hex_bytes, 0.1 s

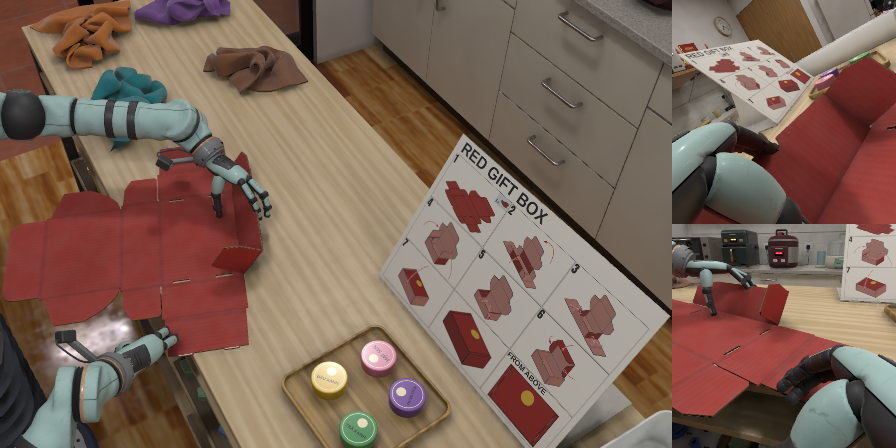R -311 1032 689, -26 70 66, 92 -3 39, 51, tips 12 7 104, 18 72 105, 4 70 105. L -173 1019 964, 18 88 -44, -87 36 35, 81, tips 16 11 102, 17 -80 106, 4 -90 105. Base. Camera 1897, 0 74 68, 100 0 0

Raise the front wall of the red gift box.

7DC86C7DF7D280282C5988008008008008008008058148098008008008008008002C3800800800800800800800800800800800800
